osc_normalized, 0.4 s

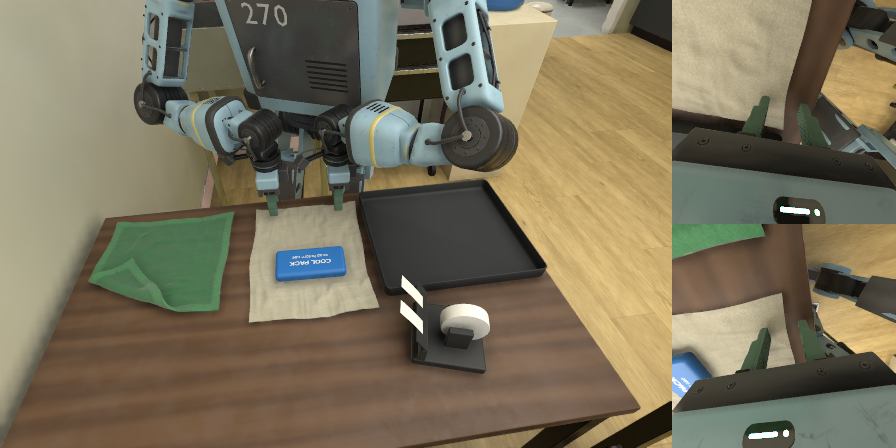R 203 -46 24, -1 -1 -100, -92 -40 1, 40. L 138 99 22, 0 0 -100, -92 -39 0, 40. Base. Camera 802 310 623, -68 -22 -70, -29 96 -2

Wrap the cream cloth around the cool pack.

[-0.001, -0.002, -0.049, 0.000, 0.000, 0.000, 0.28, 0.000, -0.001, -0.051, 0.000, 0.000, 0.000, 0.27, 0.000, 0.000, 0.000]
